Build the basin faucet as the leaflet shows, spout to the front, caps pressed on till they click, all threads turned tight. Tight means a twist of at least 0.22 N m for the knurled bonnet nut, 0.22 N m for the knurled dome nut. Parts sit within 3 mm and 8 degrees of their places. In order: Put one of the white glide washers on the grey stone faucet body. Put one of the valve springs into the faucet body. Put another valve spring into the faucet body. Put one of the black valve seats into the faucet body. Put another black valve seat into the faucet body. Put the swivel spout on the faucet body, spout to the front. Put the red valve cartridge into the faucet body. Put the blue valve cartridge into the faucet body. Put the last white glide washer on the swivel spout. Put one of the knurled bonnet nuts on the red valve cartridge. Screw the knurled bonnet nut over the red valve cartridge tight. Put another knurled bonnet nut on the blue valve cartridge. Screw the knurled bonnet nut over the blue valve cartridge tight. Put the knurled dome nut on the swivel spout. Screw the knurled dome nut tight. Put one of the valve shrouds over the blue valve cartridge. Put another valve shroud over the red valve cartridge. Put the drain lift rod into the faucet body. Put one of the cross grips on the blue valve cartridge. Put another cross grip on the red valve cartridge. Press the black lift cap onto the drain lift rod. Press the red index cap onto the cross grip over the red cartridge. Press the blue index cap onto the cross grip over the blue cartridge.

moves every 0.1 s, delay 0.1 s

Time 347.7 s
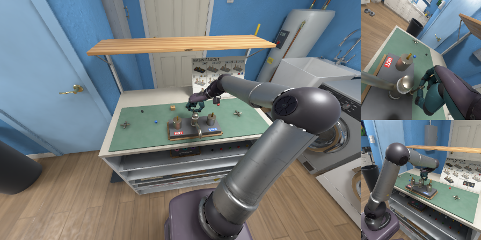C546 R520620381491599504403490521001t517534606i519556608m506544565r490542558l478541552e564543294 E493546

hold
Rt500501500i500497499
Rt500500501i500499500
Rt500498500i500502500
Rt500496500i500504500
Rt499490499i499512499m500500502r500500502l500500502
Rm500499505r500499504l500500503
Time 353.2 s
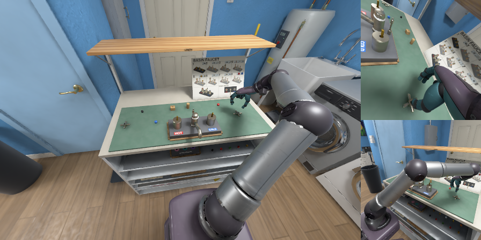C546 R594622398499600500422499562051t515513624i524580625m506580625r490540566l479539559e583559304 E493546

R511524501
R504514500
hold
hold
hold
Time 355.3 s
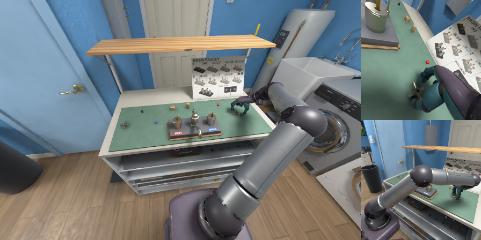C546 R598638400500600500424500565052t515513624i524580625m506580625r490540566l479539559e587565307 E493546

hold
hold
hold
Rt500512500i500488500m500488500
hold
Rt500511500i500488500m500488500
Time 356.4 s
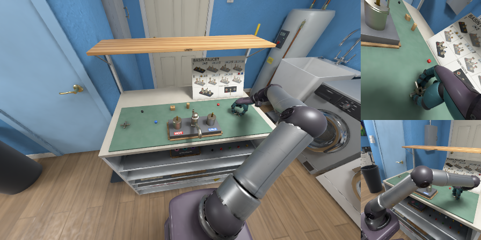C546 R599640400500600500424500565029t515523624i524569625m506568625r490540566l479539559e587565307 E493546

R499496499i500494499m499495499r500500497
R499490499r500500497l501501498
R497480498t501510498i500494499m499494499l501501498
R493469496r500500497l500501498
R485459492
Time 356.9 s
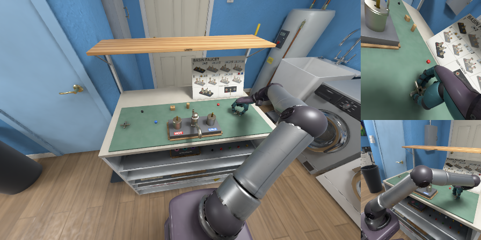C546 R598637400500600500424500565027t515525624i524568625m506567625r490540561l479540555e587564306 E493546

R476453486m500495498r500501497l500500498
R466452481
R459454477r500501498l500501498
R452459475
R448465473
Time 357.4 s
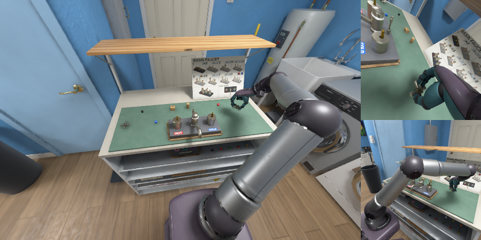C546 R589620395500600500424500565026t515525624i524567625m507566625r490541557l479541552e579553299 E493546

R446471471t500511498r499501499l500500499
R444476469
R443482469500499500500
R442487469r500502499
R445493470
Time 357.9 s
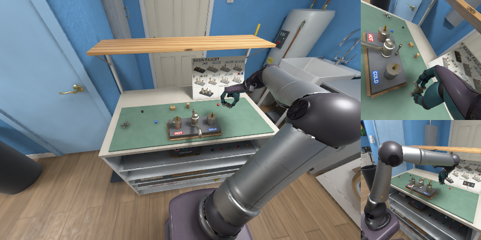C546 R567608383500600500424500565026t514525624i524567625m507566625r490542556l478541551e564540285 E493546

R451498473
R461502478
R473506484
R484506490
hold
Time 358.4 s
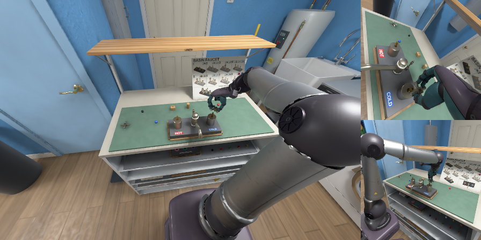C546 R548607374500600500424500565026t514525624i524567625m507566625r490543556l478541551e552534275 E493546

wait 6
R501500499
hold
Rt502511497
hold
hold
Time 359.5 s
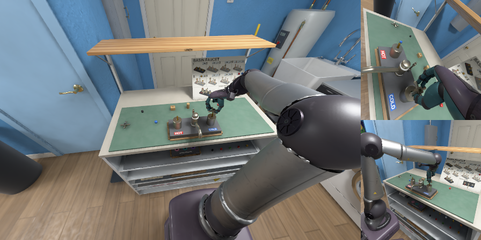C546 R546609372500600500424500565026t515525624i524567625m507566625r490543556l478541551e550534274 E493546

R500501500t502516496i499492498m499493498
R499504500500499500500t502518495i499491497m499492497
R499505500t502520495i499489497m499490497
R500504499500498500500
R500503499500496500500
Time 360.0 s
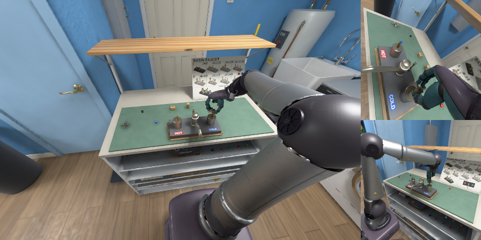C546 R546610373500600500423500564025t515526624i523566625m506566625r490543556l478541551e551534275 E493546

R500502498500494500500
R500501499500501500500t501518495i500491498
R500501499500509500500
R500501499500508500500t501516496i500492498m499492497
R500500499500501500500
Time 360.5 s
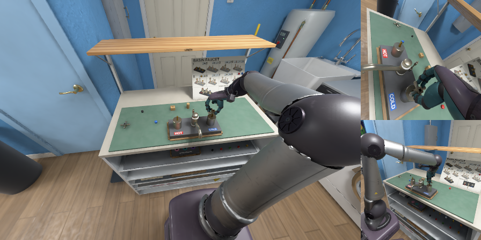C546 R546611373500600500423500564025t515526624i524566625m507566626r490543556l478541551e551534275 E493546

R501500499500497500500t502514496i499493498
Rm499493497
hold
Rt501515496i500493498
Rt501518495i500491498m499492497
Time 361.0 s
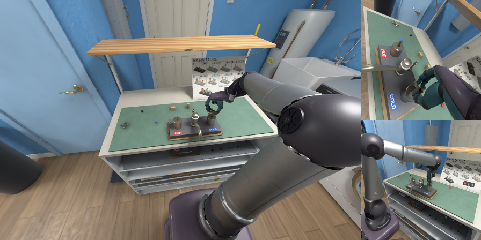C546 R546611373500600500424500564025t515526624i523566625m506566625r490543556l478541551e551534275 E493546

Rt501519495m499491497
R500502499t502520494
R500506499
R500510499t501518495
R500512499
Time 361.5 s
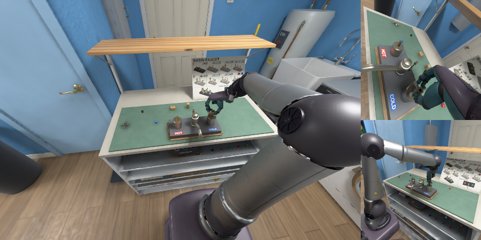C546 R546612373500600500424500564025t515526624i523566626m506566626r490543556l478541551e552534276 E493546

R500512499t501517496
R500510499t501516496i500492498
R500507499m500492497
Rt501516496i500493498
Rt501515496
